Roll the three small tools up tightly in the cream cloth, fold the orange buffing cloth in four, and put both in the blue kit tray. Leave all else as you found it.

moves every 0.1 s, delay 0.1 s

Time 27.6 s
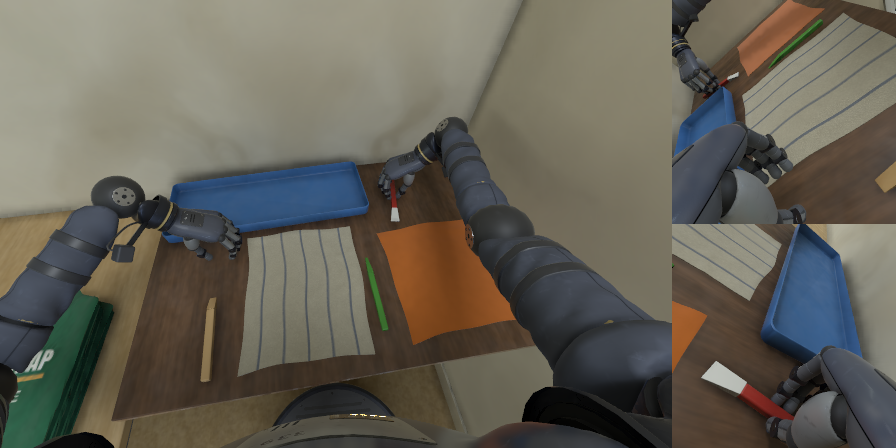C553 R542646385500600500400500500010t515534625i521559626m504559625r487558621l472554609e565592311 L434637329500600500401500484036t515478624i521428626m504427626r488427622l472425609e383602256 E495553

R501475496
R501484498
hold
hold
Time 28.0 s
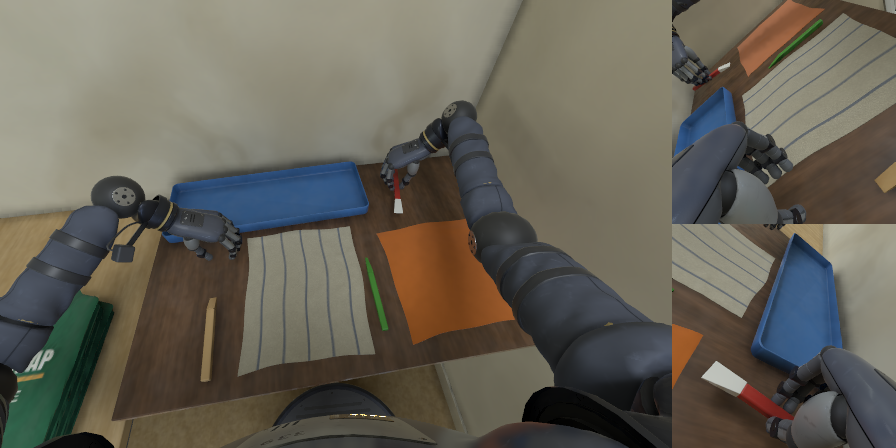C553 R542637384500600500400500500010t515534625i521559626m504559625r487558621l472554609e567594310 L433637329500600500401500484036t515478624i521428626m504427626r488427622l472425609e383602256 E495553

B499500500
B491500501
B478500503
B463500504
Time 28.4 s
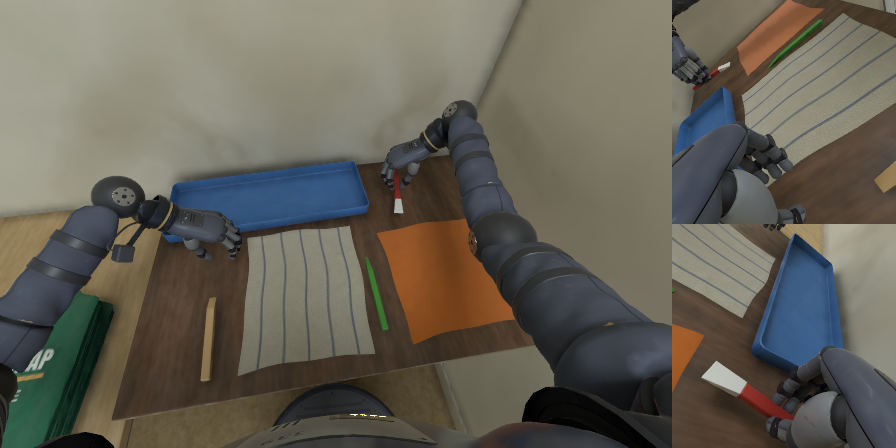C554 R542637383500600500400500500010t515534625i521559626m504559625r487558621l472554609e567594309 L434637328500600499401500484036t515478624i521428626m504427626r488427622l472425609e383602255 E495553

B452500505
B446500506
B445500507
B450500506
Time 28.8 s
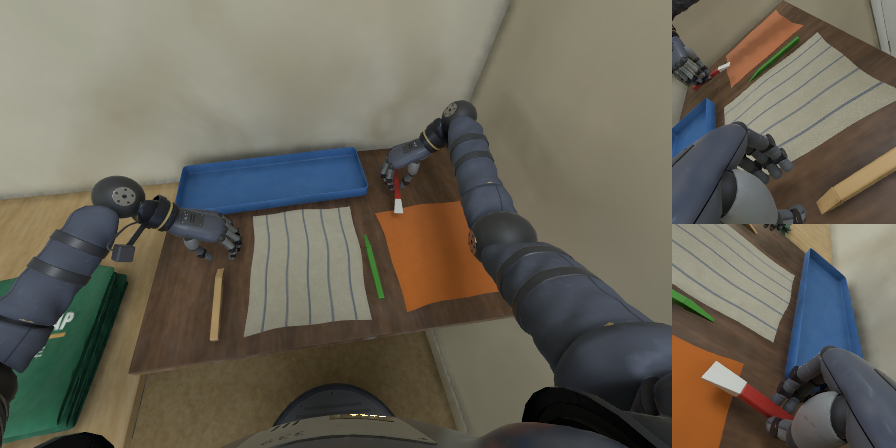C553 R542636384500600500400500500010t515534625i521559626m504559625r487558621l472554609e567594310 L434637329500600500401500484036t515478624i521428626m504427626r488427622l472425609e383602257 E495553

B461500505
B475500503
B489500502
hold
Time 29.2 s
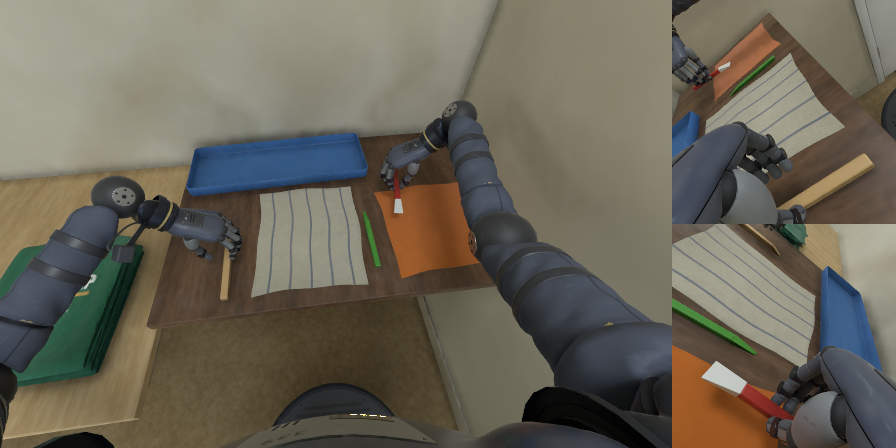C553 R542636384500600500400500500010t515534625i521559626m504559625r487558621l472554609e566594310 L433637329500600500401500484036t515478624i521428626m504427626r488427622l472425609e383602256 E495553

hold
hold
hold
hold
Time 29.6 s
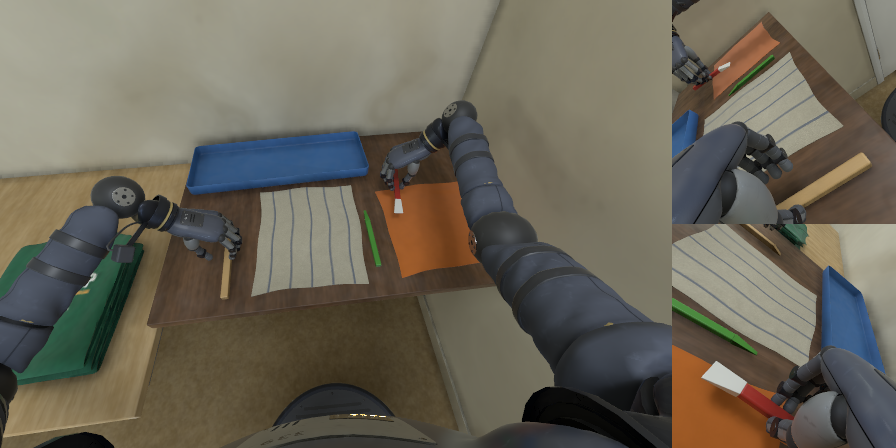C554 R542637383500600500400500500010t515534625i521559626m504559625r487558621l472554609e567594309 L434637329500600500401500484036t515478624i521428626m504427626r488427622l472425609e383602255 E495553

hold
hold
R495501499500508500500 L500504501
R490500496500515500500i499488496m500497499e505521485 L501508500
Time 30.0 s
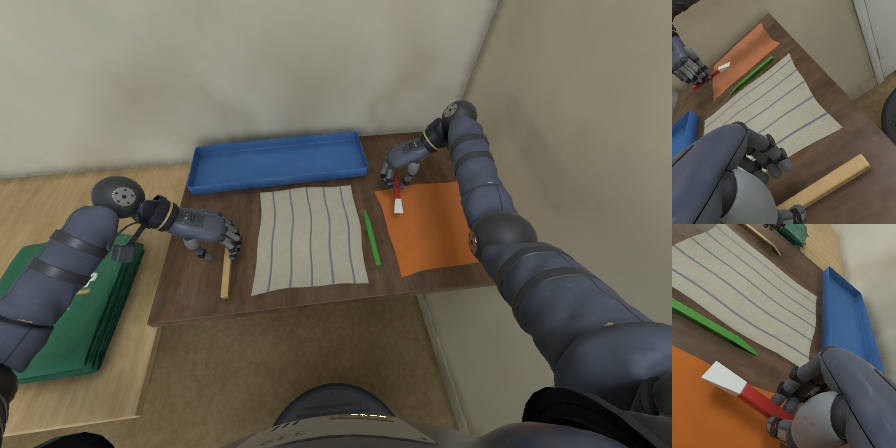C553 R542637384500600500400500500010t515534625i521559626m504559625r487558621l472554609e567594310 L434637329500600500401500484036t515478624i521428626m504427626r488427622l472425609e383602256 E495553

R485499493500517500500e504524482 L502510499
R481499492500518500500e499524482 L502512499
R477501492500518500500e500522482 L501514500
R474501491500518500500e500519483 L500513501
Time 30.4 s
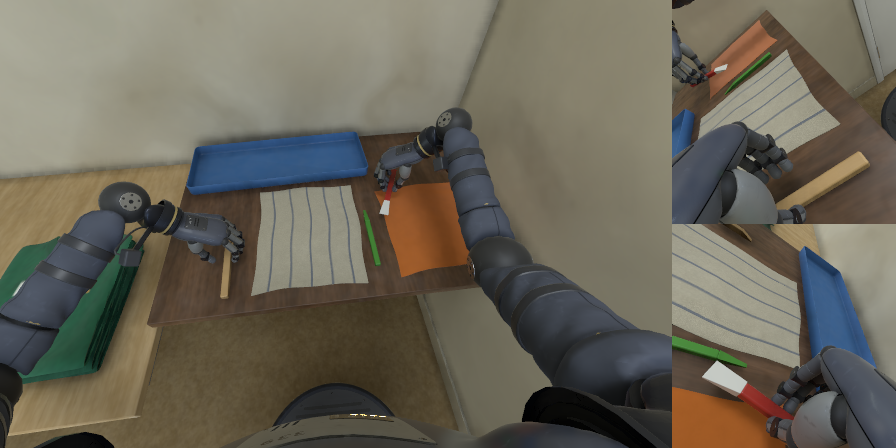C553 R536636381500600500403500525010t515534625i520559626m504559625r487558621l472554609e567604303 L434641329500600500401500484036t515478624i521428626m504427626r488427622l472425609e383603256 E495553

R473500490500518501500e501516484 L501511500
R472500489500518501500e500514486 L501509500
R472500489500518500500e501511489 L500507500
R471500490500517500500e498509490 L500505500
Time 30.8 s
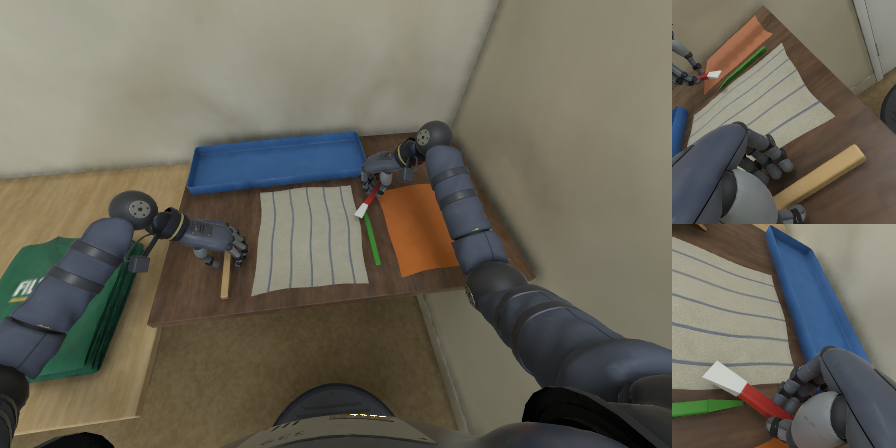C553 R524637377500600500414500551010t515534625i520559626m504559625r487558621l472554609e568611295 L434646329500600500401500484036t515478624i521428626m504427626r488427622l472425609e385605255 E495553

R472500490500517501500e498507493
R472500490499518501500e500504496
R472501489499518500500t500516495i500487495e497502498
R472500489500518500500e492502499 Lt500496500i500506499m500505499r500504500l500504500
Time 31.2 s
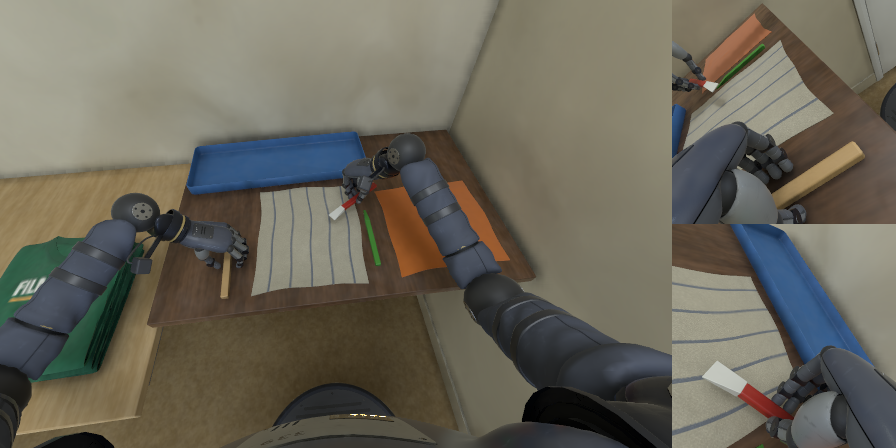C553 R511637372500600500430500572010t515534625i520559626m504559625r487558621l472554609e567614292 L435648329500600500401500484036t515478624i521428626m504427626r488427622l472425609e385605255 E495553

R471500489500518500500e492500501 Lt500495500i500507499m500506499r500505500l500505500
R471500490500518500500e492497506 L499501500i500506500m500506500r500505500l500505500
R472500490500518500500e490494508 Lt500496500i500504500m500505500r500505500l500505500
R472501490499518500500e487494508 Lt500496500i500504500m500505500r500505500l500505500
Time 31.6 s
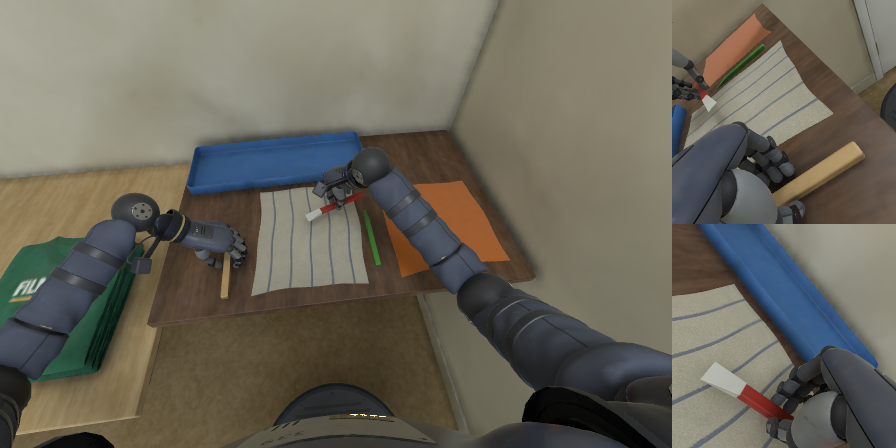C553 R498637368500600500453500588010t515533625i521558626m504559625r487558621l472554609e564614293 L434648329500600500401500484025t515474624i521434625m504433625r488432622l472430609e385605255 E495553

R472501490500517500500e479497505 Lt500496500i500505500m500505500r500505500l500505500
R474504490500517500500 Lt500496500i500504500m500505500r500505500l500506500
R479509492500516500500 Lt500496500i500505500m500505500r500505500l500506500
R486514494500514500500 Lt500501500i500505500m500505500r500505500l501506500
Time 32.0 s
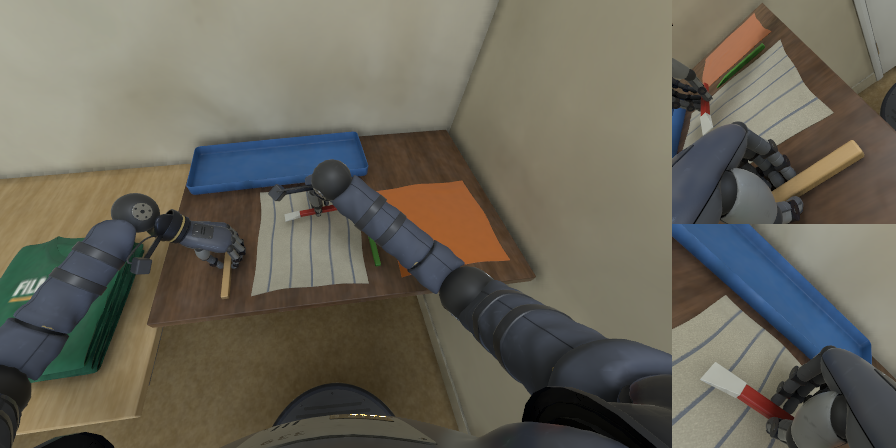C553 R486638363500600500478500597010t515533625i521558626m504559625r487558621l472554609e555613295 L434648329500600500401500484016t515470624i521439625m504439625r488438622l472436609e385605255 E495553

R493515497500508500500 Lt500496499i500502499m500501499r500506500l501505500
R498515499 L501500500t501489497i500503498
R500514500 Lt501483495i500504498m500501499r500502499
R500512500500500500500t500513496i499491497m500498499r501499500 Li499506498m500502499r500503499
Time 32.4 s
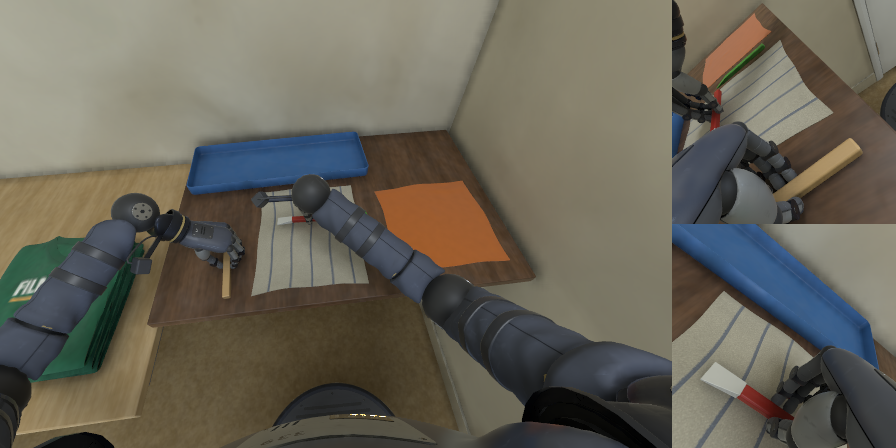C553 R482644362500600500491500600010t515533625i521558626m504559625r487558621l472554609e549615292 L434648329500600500401500484014t515471625i521441625m504442625r487443622l473442609e385605255 E495553

R500507499t500504499i500497499m500499500r500499500 Li499509497m500504499l500501500
Rt500499500i500501500m500501500r500501500l500501500
Rt500498500i500502500m500502500r500502500l500503500
Rt500497500i500503500m500504500r500504500l500504500 Lt499487496r501503499
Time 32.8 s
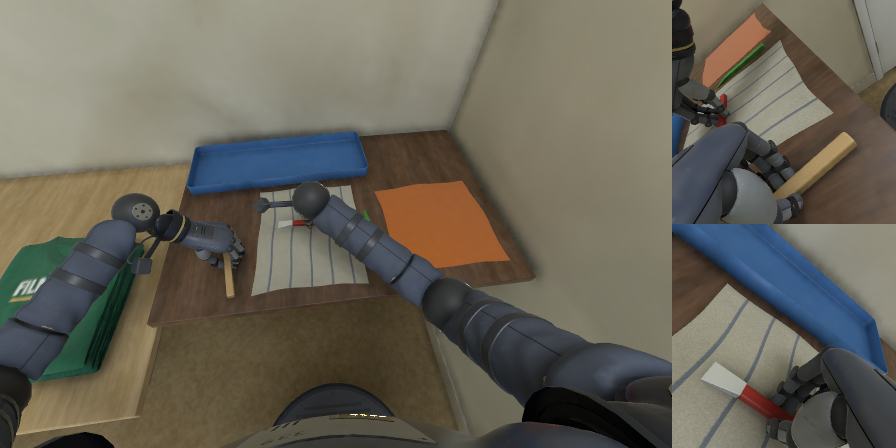C553 R482648362500600500491500600012t515532625i521559626m504559626r487558622l472554609e549616291 L434648329500600500401500484012t516468624i520440625m504441625r487444622l473444609e385605255 E495553

Rt500496500i500504500m500505500r500504500l500505500
Ri500504500m500503500r500504500l500509500
Rt500499499l500507500
Rt500501499i500501499l500506500
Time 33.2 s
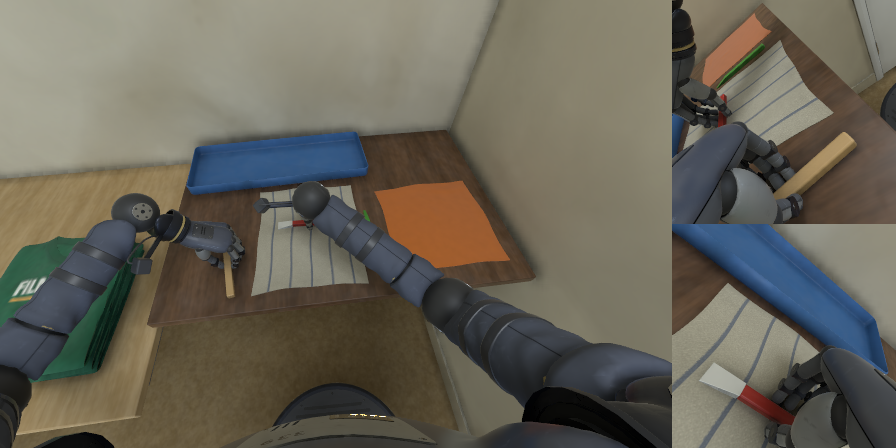C553 R482648362500600500491500600021t515528625i521563626m503564625r487563622l472561609e549616291 L434648329500600500401500484012t516468624i520440625m504442625r488444622l473444609e385605255 E495553

hold
Rt500501500
hold
hold
R500491500 L500495500
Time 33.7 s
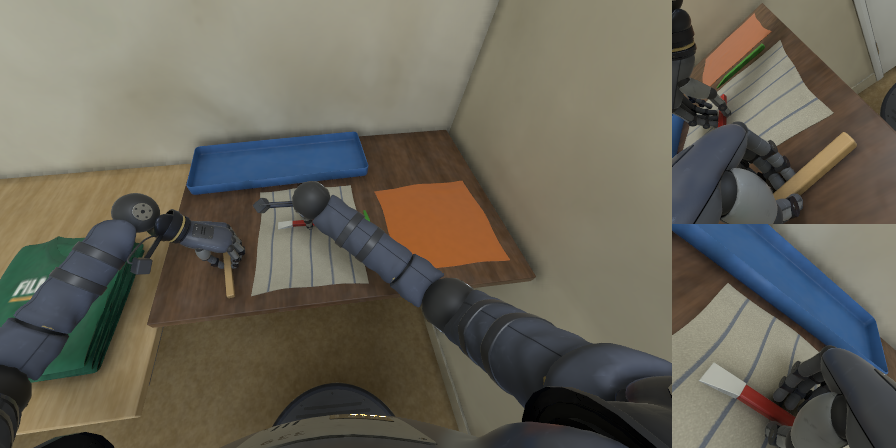C553 R482648362500600500491500600020t515529625i521564625m503564625r487564622l472567609e549616291 L434648329500600500401500484012t516468624i520440625m504442625r488444622l473444609e385605255 E495553

R501483500500499500500t500496500i500504501m501504500r500505500l500504500 L500490500t498487496m500502499
R504483499500492500500t500492500i500508501m501508500r500509500l500508500 L501485500500496500500
R508488498500485500500i500507500 L504483501500492500500
R512489497500482501500m500504500 L509483504500488500500
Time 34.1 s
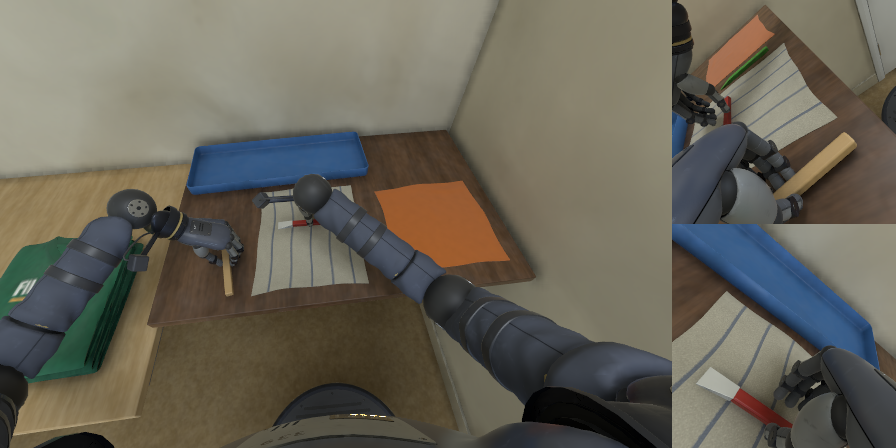C553 R483643362501600500486500599027t515526625i521568626m504568625r487569622l472571609e551615292 L435644329500600500402500482012t516468624i520440625m504441625r488444622l473444609e384604255 E495553

R515489497500481500500 L514484506500484500500
R517491496500481500500 L520489509500482500500
R519492495499481500500 L523495511500482500500
R520495494499481500500e532493501 L524498512500482500500
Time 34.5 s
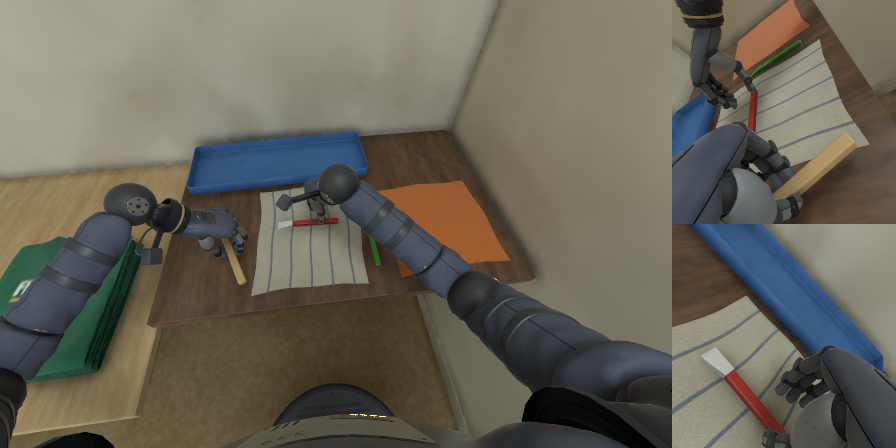C553 R489638360501600500458500591036t515522625i521572625m504572626r487573622l472574609e562614293 L440638332500600500408500460012t516468624i520440625m504441625r488444622l473444609e385605255 E495553

R521496494500481501500 L525499512500482500500
R522498494500482501500 L525500512500482500500
R522499494500482500500 L525500511500482500500t497487496
R521500494500481500500 L524499511501482500500
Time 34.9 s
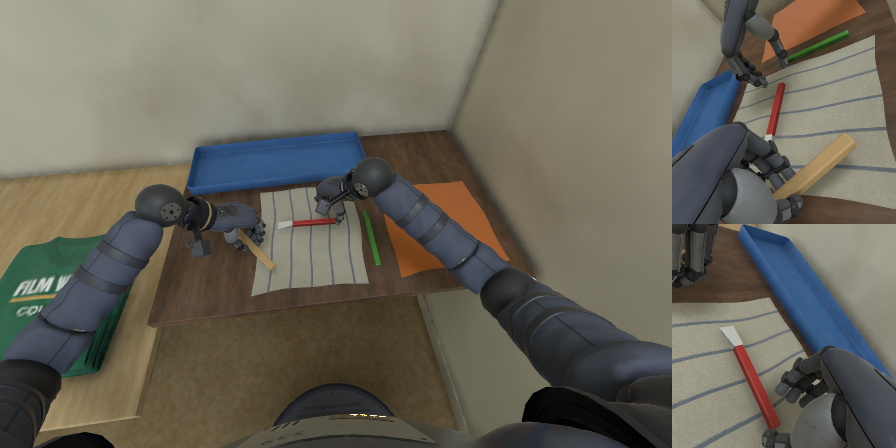C553 R498636357500600500434500575036t515522625i521572625m504572626r487573622l472574609e575611293 L451637337500600499423500436012t516468624i520440625m504441625r488444622l473444609e392610259 E495553

R521500494499481500500 L524500512501482500500
R522500494499481500500 L525500512500482500500
R522500495500481500500 L525500512500482500500
R522500495500482500500 L524500511500482501500
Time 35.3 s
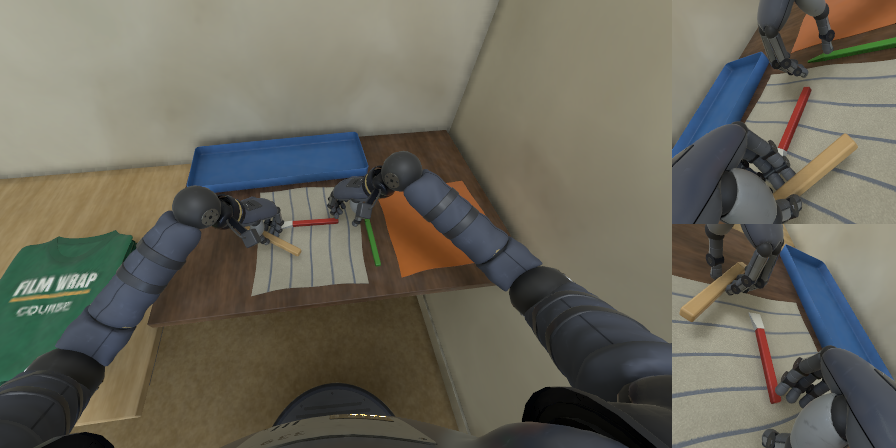C553 R508637355500600500415500553036t515522625i521572625m504572626r487573622l472574609e586608292 L462637343501600500443500418012t515468624i520440625m504441625r488444622l473444609e402615264 E495553

R521501494500482500500 L524500511500481501500
R519502495500481500500 L524499512500481500500
R517503495500481500500 L524500512500482500500
R514503496500481500500 L523503511500482500500
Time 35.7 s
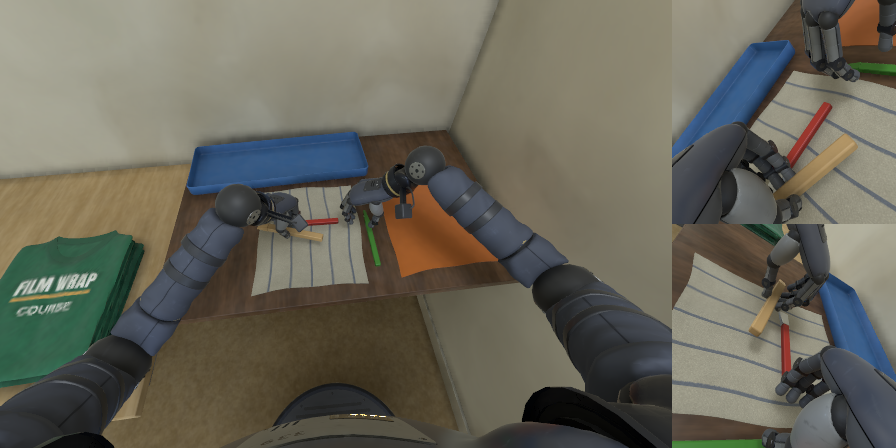C553 R517637352500600500404500526036t515522625i521572625m504572626r487573622l472574609e592604291 L473637348500600500469500405012t515468624i520440625m504441625r488444622l473444609e416619269 E495553

R512503496499481500500 L521506510500483500500e528503510
R510503497499481500500 L516509508501485501500e516499510
R508503498500483500500 L510513505501487501500e506496508
R504502499500489500500 L505514502500493500500e499497505
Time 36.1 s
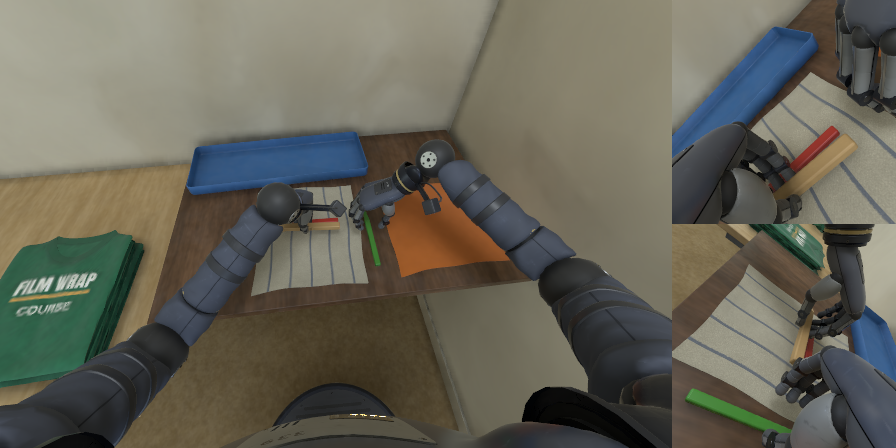C553 R522638350500600500400500497036t515522625i521572625m504572626r487573622l472574609e593602293 L482640352500600500494500400012t515468624i520440625m504441625r488444622l473444609e427620274 E495553

L502513500e495498502
L500512500e496500498
L499511500t498490497i500506498e498502496
L500508499t499497499i500502499m500501499r500501500e499502497
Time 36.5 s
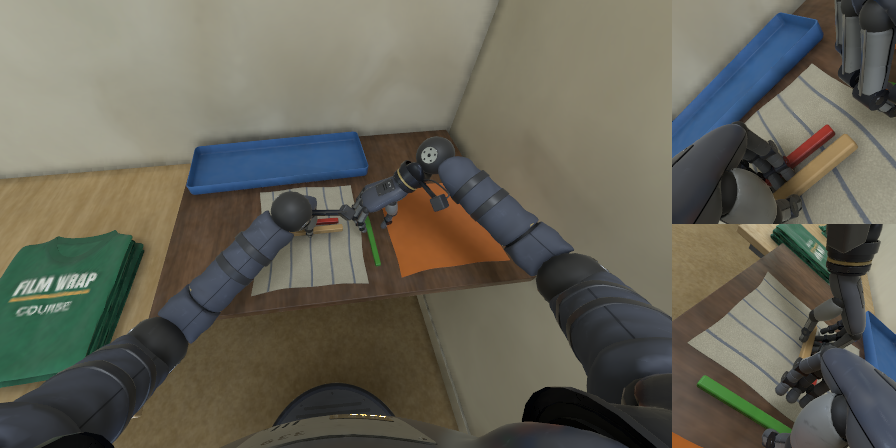C553 R524639350500600500401500487036t515522625i521572625m504572626r487573622l472574609e593601294 L483646353500600500501500400012t515468624i520440625m504441625r488444622l473444609e427619275 E495553

Lt500501500i500499500m500499500r500499500l500499500
Lt500502500i500498500m500497500r500498500l500497500
Lt500503500i500496500m500496500r500496500l500496500
hold
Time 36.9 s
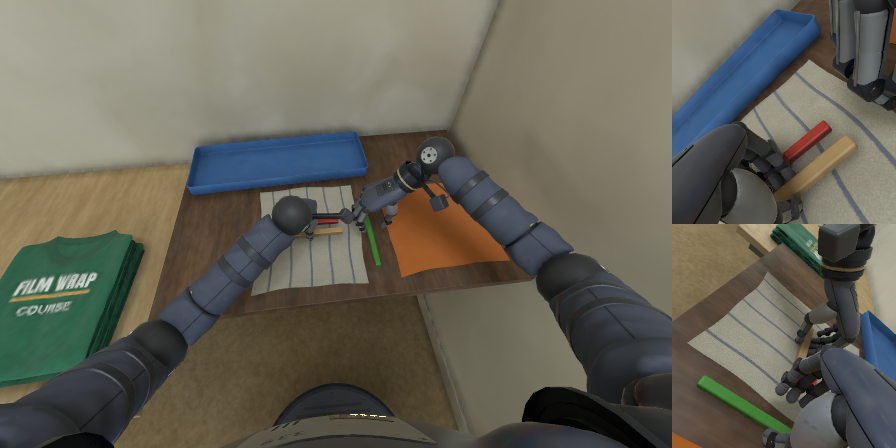C553 R524639350500600500401500488036t515522625i521572625m504572626r487573622l472574609e593601294 L483647353500600500501500400016t515470624i521439625m504441625r488443622l473443609e426620274 E495553

Lt500501500m500497501
L499500500500499500500t500499500
Lm500498501
hold
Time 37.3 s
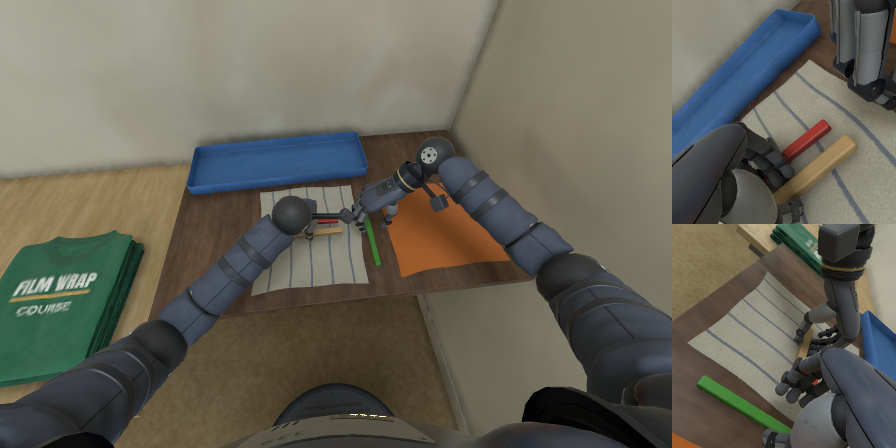C553 R523639350500600500401500488036t515522625i521572625m504572626r487573622l472574609e593601294 L483647353500600500501500400020t515472624i521436625m504438625r487439622l473440609e426620274 E495553

hold
hold
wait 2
Lm500499500
hold
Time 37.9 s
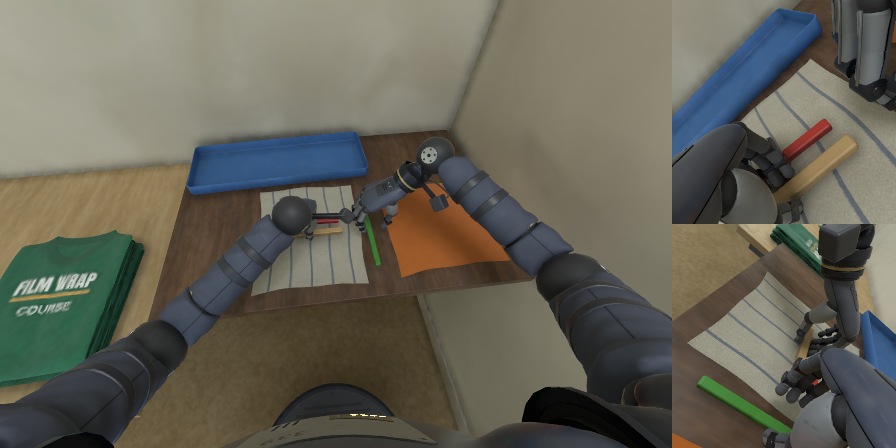C553 R523639350500600500401500488036t515522625i521572625m504572626r487573622l472574609e593601294 L483647353500600500501500400020t515471624i521436625m504437625r487439623l473440609e427620274 E495553

hold
R500503500t500505500i500496500m500495500r500496500l500496500 L500492500
R500507501t501506499i500498500m500499500r500495500l500495500 L499483501t500504500i500496500m500494500r500494500l500494500
R500510501t501510498i500496499m500498499 L492477505t500509500i500491500m500490500r500489499l500485500
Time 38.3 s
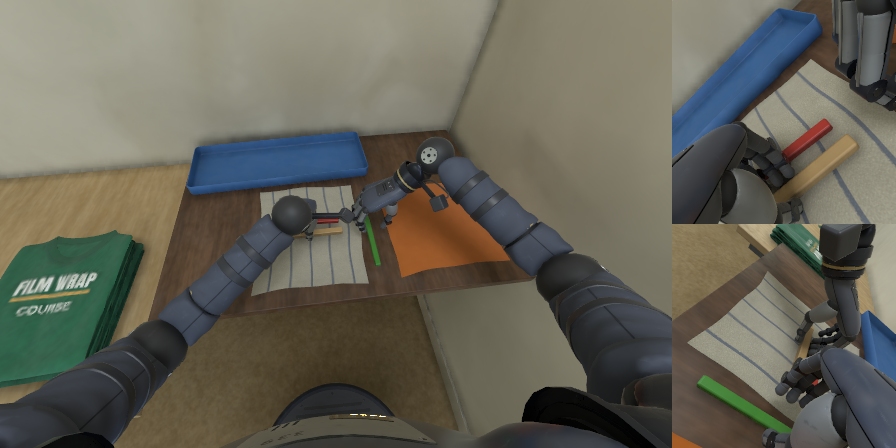C553 R524639350500600500401500488034t515522625i521571625m504571626r487572622l472574609e593601294 L483646353500600500501500400020t515471624i521436625m504436625r487439623l473440609e427620275 E495553

R500510501t500501500i500499500m500499500 L483477510t500508500r500491499l499487500
R500511500t500504499i500497499m500497499 L472481516r500492499l500491500
R500511500t500508498i500495499m500496499 L464487520500499500500
R500510500t500499500i500501500m499500500 L460494523
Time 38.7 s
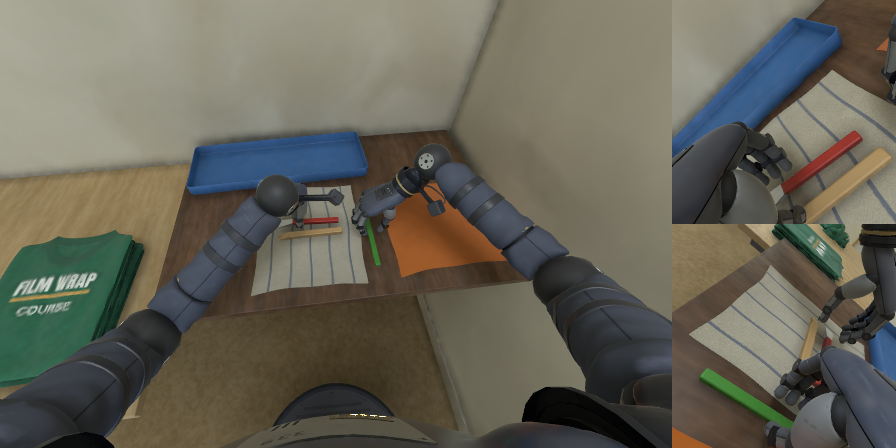C553 R524644351500600499401500488024t515529624i521568625m504568625r487568622l472570609e592602294 L476637357500600500501500400037t515479624i521427625m504427625r487429621l472426610e423616278 E495553

R500508500500499500500t500502500i500500501m500500501 L460499523
R500506500t499493502i500502501m500501501 L460501523500499500500
R500504500 L460501522
L461501521500499500500e483488504
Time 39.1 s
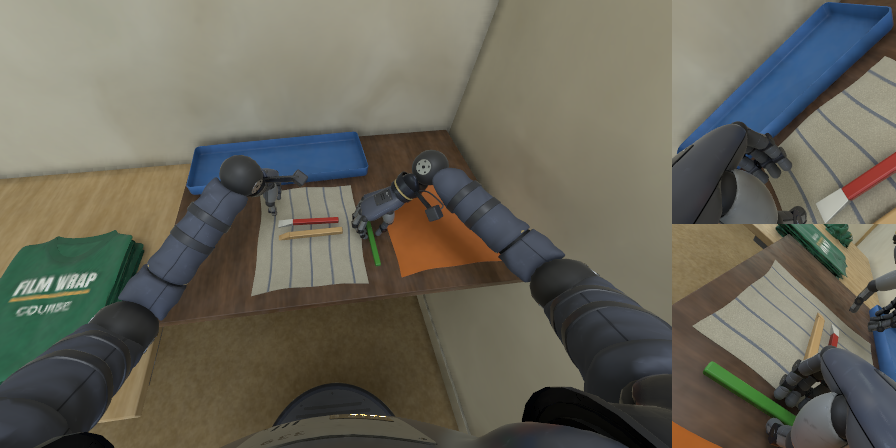C553 R524647351500600499401500487021t515531623i521567625m504567625r487568622l472570609e591603293 L458635368500600500503500400038t515480624i521427625m504426625r487426621l472425610e415612280 E495553

Rt500498500 L464501520
L471501516500499500500
L479501512
L489501507
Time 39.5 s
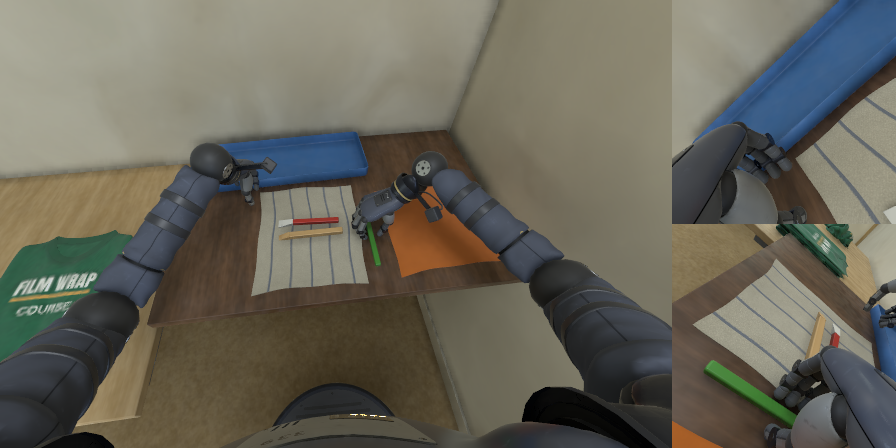C553 R524648351500600499401500487026t515526624i521567625m504567625r487568622l472570609e591604293 L443636376500600499504499400038t515480624i521427625m504426625r487426621l472425610e410607282 E495553

L497500502
hold
Rt500504500i500496500m500496500r500496500l500495500
Rt500505500m500495500r500495500
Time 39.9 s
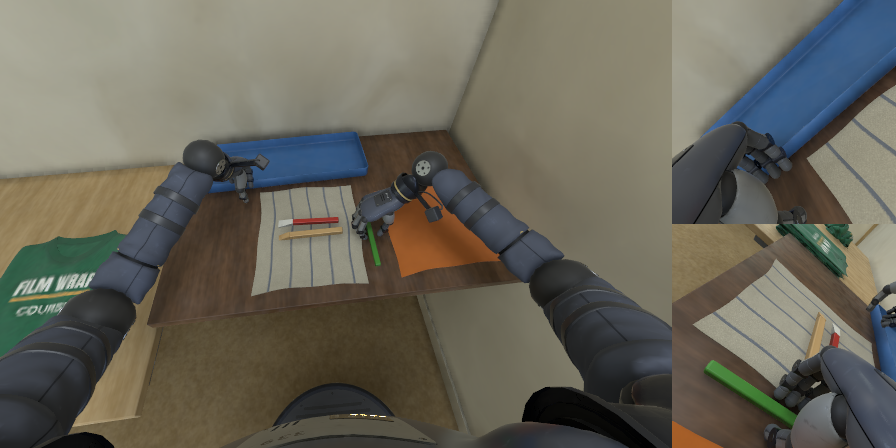C553 R524648351500600499401500487026t515526624i521567625m504567625r487568622l472569609e591604293 L440636378500600500504500400038t515480624i521427625m504426625r487426621l472425610e409606282 E495553

Ri500495500m500495500r500495500l501494500
Rt500504500i500495500m500495500r500495500l501494500
Rt500504500i500495500m500495500r500495500l500494500
Rt500504500i500495500m500495500r500495500l500494500
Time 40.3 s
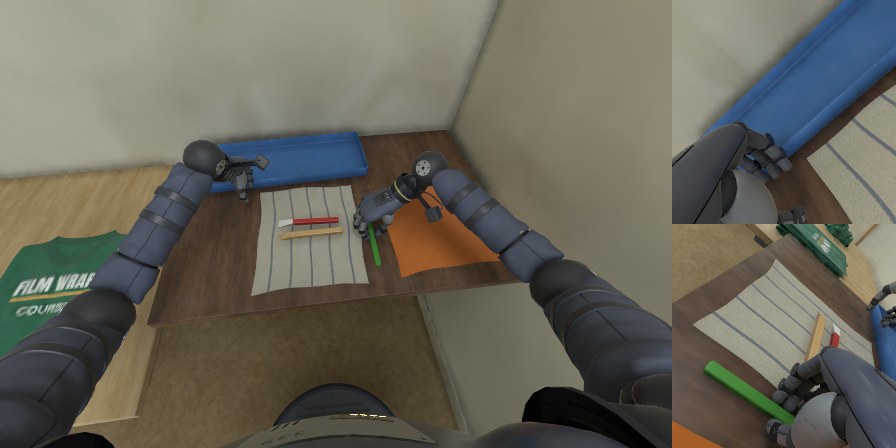C553 R524648351500600499401500487015t515531624i521562625m504561626r487562622l473563609e591604293 L440636378500600500504500400038t515480624i521427625m504426625r487426621l472425610e409607282 E495553

Rt500499500i500495500m500494500r500495500l500494500
Rt500504499i500498499m500499499r500495500l500497500
Rt501510497i500497498m500499498
Rt502517495i500496498m500499498
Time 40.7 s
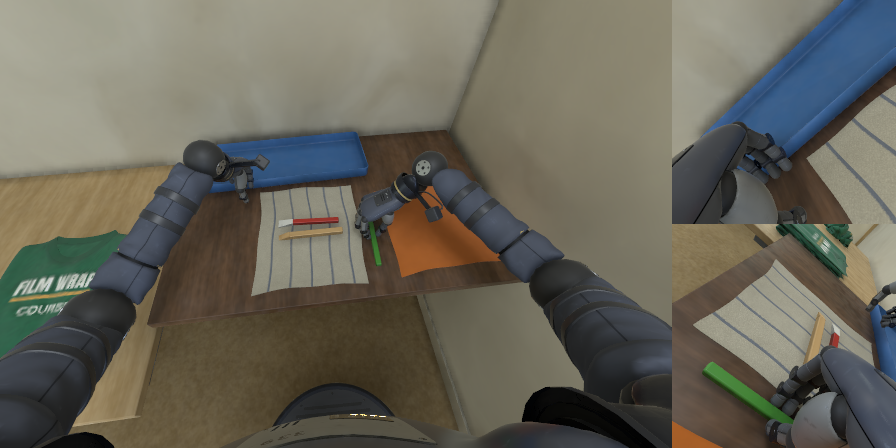C553 R524648351500600499401500487011t515532625i521558625m504557626r487555622l472555610e591604293 L440636378500600500504500400038t515480624i521427625m504426625r487426621l472425610e409607282 E495553

Rt501515495i499494498r501497499
Ri499492498m500496499
Ri499491497
Rt500512496
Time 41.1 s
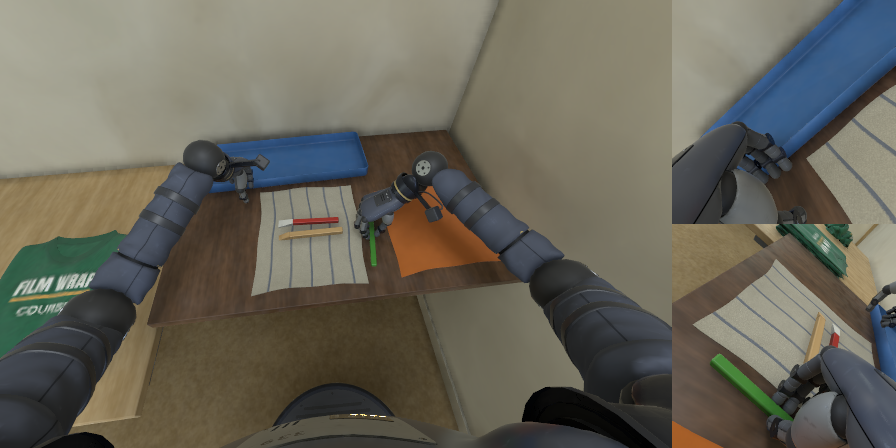C553 R524648351500600499401500487009t516535624i521560626m504558625r488555622l472556610e591604293 L440636378500600500504500400038t515480624i521427625m504426625r487426621l472425610e409607282 E495553

hold
hold
hold
hold
R500497500
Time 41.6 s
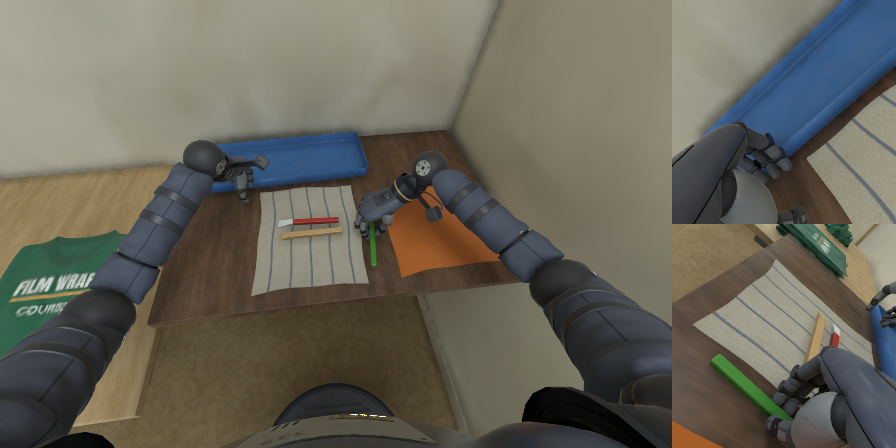C553 R524648351500600499401500487009t516534624i520559625m504558625r488554622l472556610e591604293 L440636378500600500504500400038t515480624i521427625m504426625r487426621l472425610e409607282 E495553

R500493500500501500500
R500489500500504500500
R499488500500507500500
R497486499500512500500t499513496i500491497r500498499
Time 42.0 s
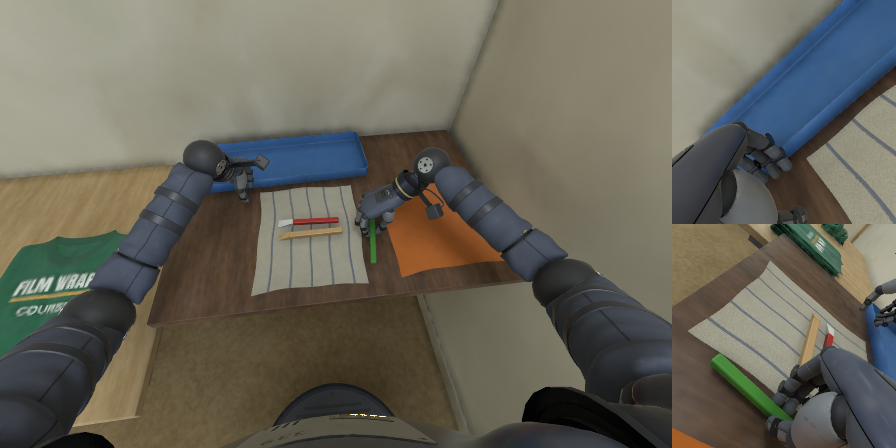C553 R524644351500600500400500491009t516534624i520559625m504558625r488554622l472556610e592603293 L440636378500600500504500400038t515480624i521427625m504426625r487426621l472425610e409607282 E495553

R494485500500516500500
R490486501500518500500
R485488501500518500500
R481492500500518500500
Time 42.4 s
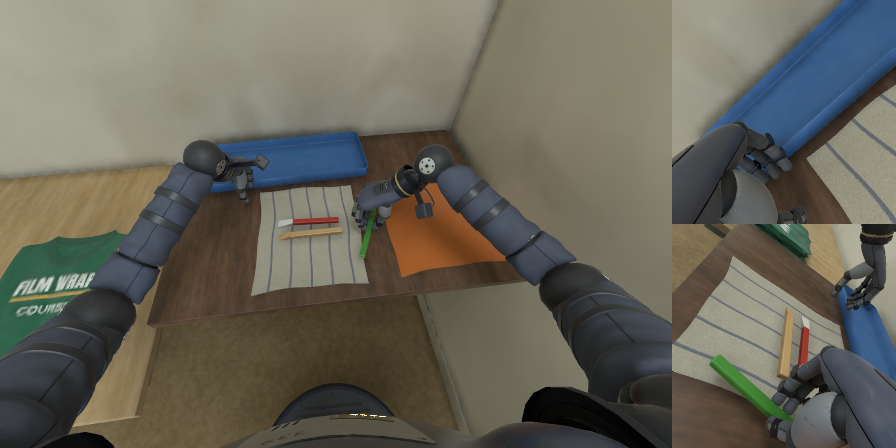C553 R520638351500600500401500515009t516534624i521559625m504558625r488554622l472556610e594603291 L440636378500600500504500400038t515480624i521427625m504426625r487426621l472425610e409607282 E495553

R479496500500518500500
R479498501500518500500
R478498501500518500500
R478499500500518500500
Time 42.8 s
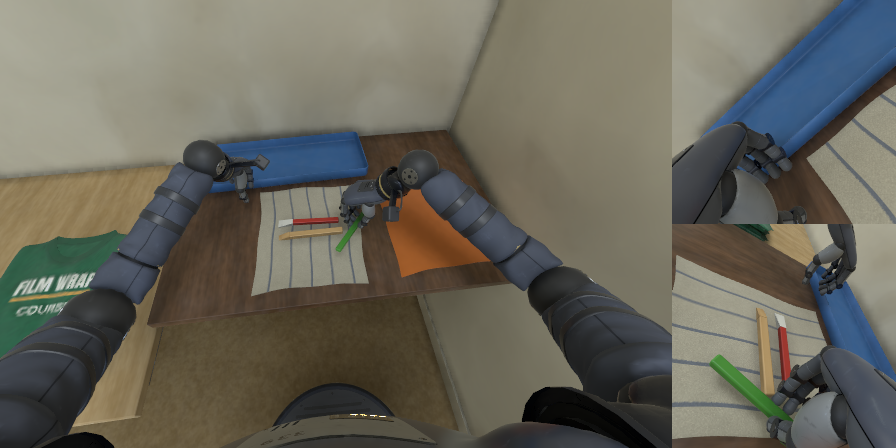C553 R511637352500600500409500542009t515534624i521559625m504558625r488554622l472556610e591606291 L440636378500600500504500400038t515480624i521427625m504426625r487426621l472425610e409607282 E495553

R478499500500518500500
R478499501500518500500t498513496
R479499501500518500500
R478499501500518500500
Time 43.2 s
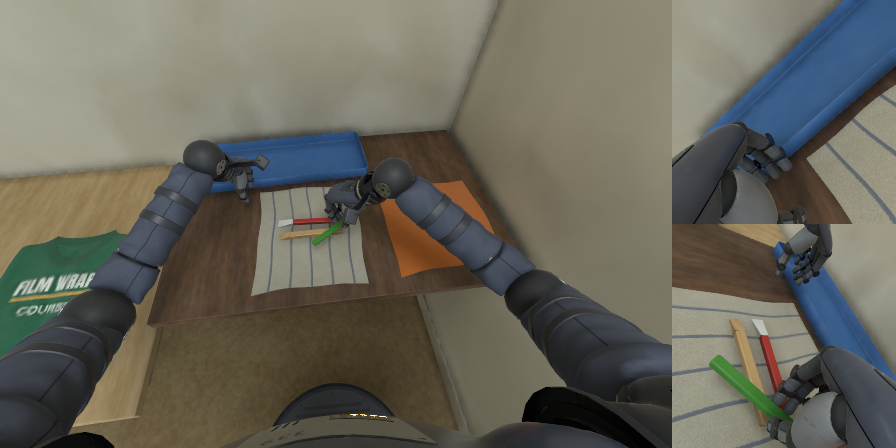C553 R501636352500600499424500565009t515534624i521559625m504558625r488554622l472556610e583610292 L440636378500600500504500400038t515480624i521427625m504426625r487426621l472425610e409607282 E495553

R478499501500518499500
R479499501500518499500
R479499501501518500500
R480502500501518500500
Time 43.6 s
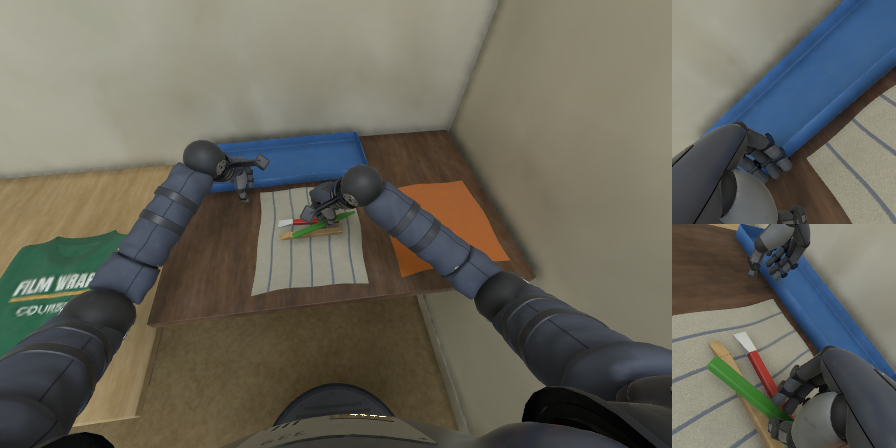C553 R492636353500600499445501584009t514534624i521559625m504558626r488554621l472556610e571613292 L440636378500600500504500400038t515480624i521427625m504426625r487426621l472425610e409607282 E495553

R483504500500518500500
R487506500500516500500
R491509500500512500500
R496510500500507500500
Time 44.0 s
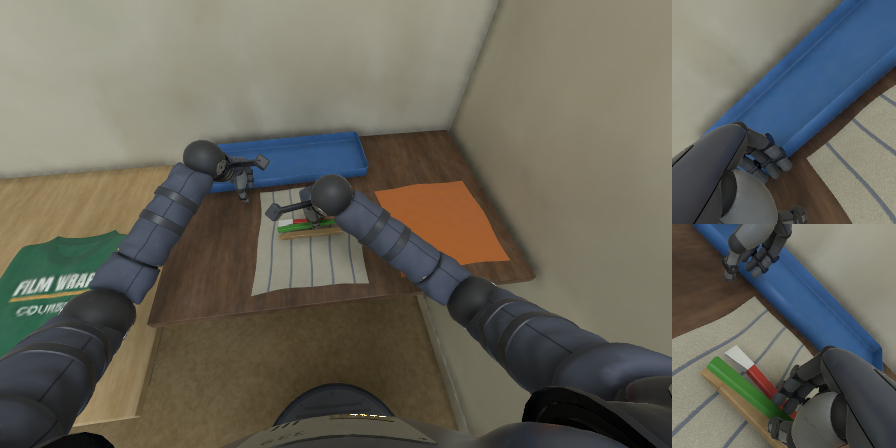C553 R485638353500600500468500595009t514534624i521559625m504558626r488554621l472556610e560616292 L440636378500600500504500400038t515480624i521427625m504426625r487426621l472425610e409607282 E495553

R499510500
R500511500t501513496r499500500
R500511500t500510497i500494498m501497498r499500500
R500507499t500503499i500498499m500499499r501500500
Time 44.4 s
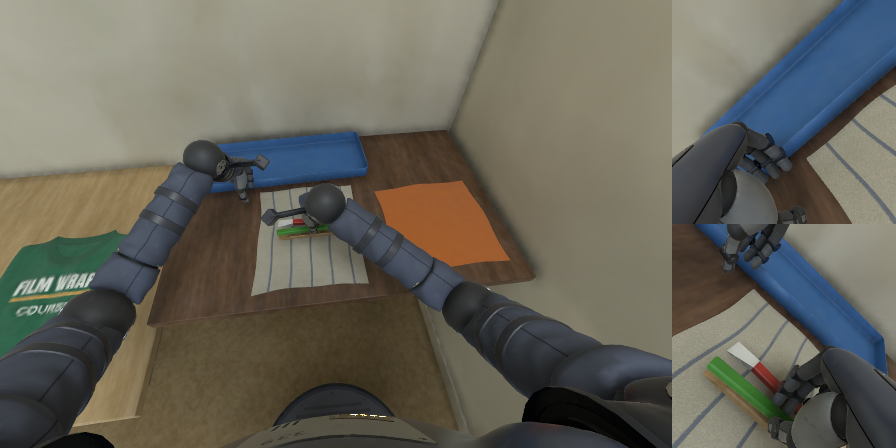C553 R484643353500600500472500596010t514534624i521559625m504558626r487553621l472556610e558617290 L440636378500600500504500400038t515480624i521427625m504426625r487426621l472425610e409607282 E495553

Rt500499500i500501500m500501500r501501500l500501500
Rt500498500i500502500m500502500r500503500l500503500
Rt500497500i500503500m500504500r500504500l500504500
Rt500496500i500504500m500505500r500505501l500505500
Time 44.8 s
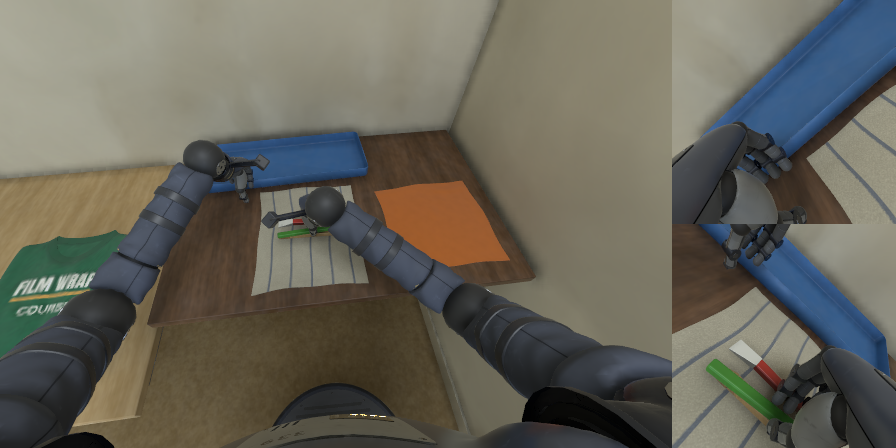C553 R484644353500600500472500596014t514532624i521561625m504560625r488555621l472557609e558618289 L440636378500600500504500400038t515480624i521427625m504426625r487426621l472425610e409607282 E495553

Rt500497500l500503500
Rt500499500m500503500r500507500l500507500
Rm500501500
Rt501501500
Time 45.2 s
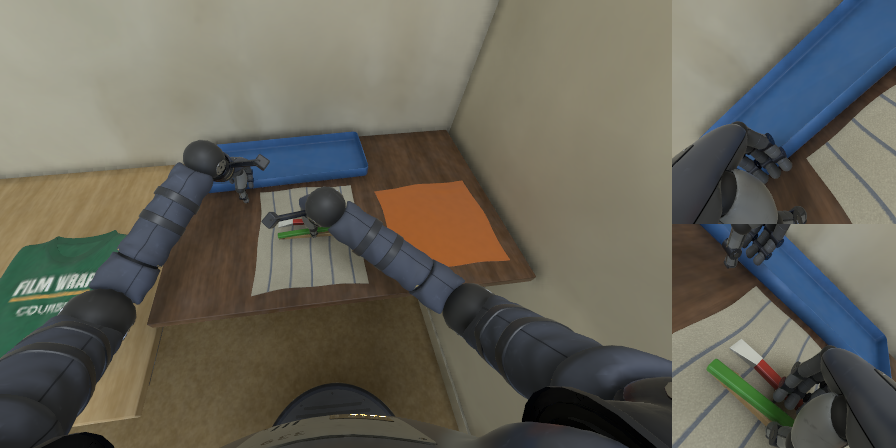C553 R484644353500600500472500596021t514529624i521564625m504564626r488560622l472562610e558618289 L440636378500600500504500400038t515480624i521427625m504426625r487426621l472425610e409607282 E495553

hold
hold
R500491500
R501483502t500496500i500504500m500504500r500505500l500504500
R507481511500501500500t500491500i500509500m500509500r500509500l500509500
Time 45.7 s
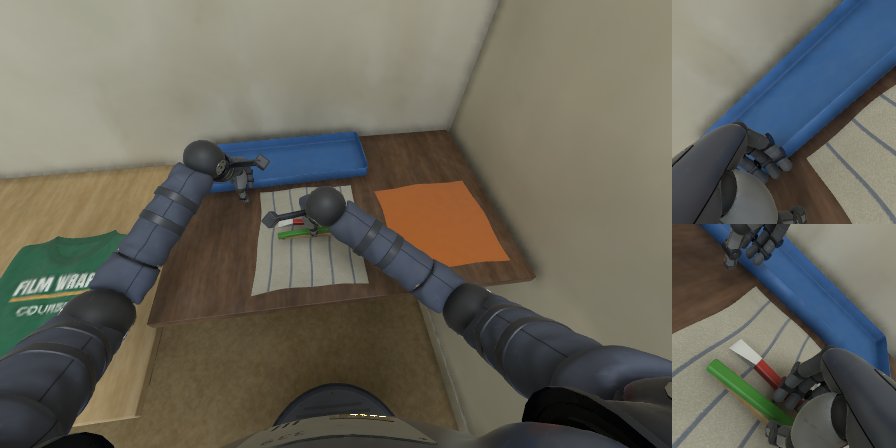C553 R484643353500600500472500596020t515530624i521564625m504565625r488564621l472567610e558617289 L440636378500600500504500400038t515480624i521427625m504426625r487426621l472425610e409607282 E495553

R514483522500503500500
R520488531500503500500 L504501501
R525493537500503500500 L508502502
R527497539500503500500t500499500 L511502504
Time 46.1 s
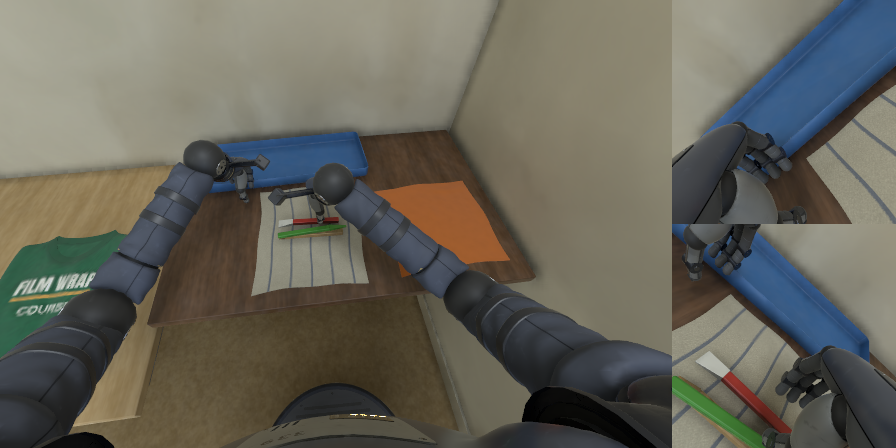C553 R490635361500600500475500597037t515521624i521573625m504573626r488573621l472575610e559613294 L441636378500600500504500400038t515480624i521427625m504426625r487426621l472425610e409607282 E495553

R526500539500503500500e509486514 L514503505500501500500
R524504537500503500500 L516504505
R523507534501503500500 L517505505
R518509526501503500500 L515504505
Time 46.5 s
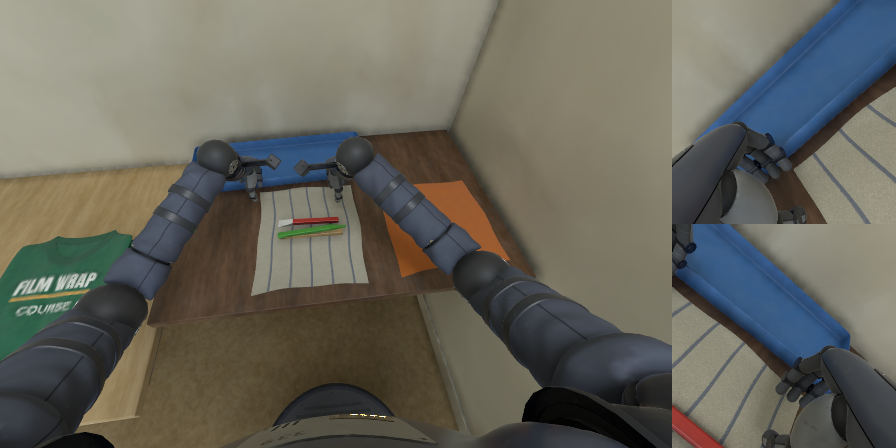C553 R500635376500600499479501598038t515521624i521573625m504574626r488573621l472575610e562607300 L445637380500600499503499400038t515480624i521427625m504426625r487426621l472425610e413607285 E495553

R512509518501503500500 L512502503
R506506509 L507501501501501500500
hold
L499500500500500500500
